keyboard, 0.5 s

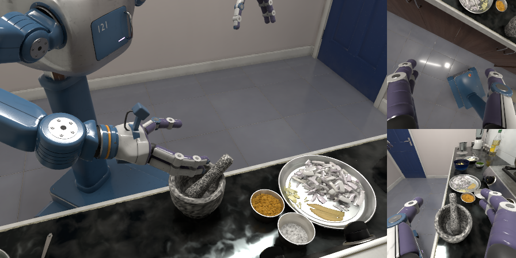R -15 431 464, 86 36 36, 38 1 -92, 110, tips 0 -64 145, 12 63 147, -12 63 147. L 182 376 947, 15 91 -38, -78 -13 -61, 126, tips 0 75 145, 12 -74 147, -12 -74 147. Camera 646, 0 65 76, 100 0 0

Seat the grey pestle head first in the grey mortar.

esc
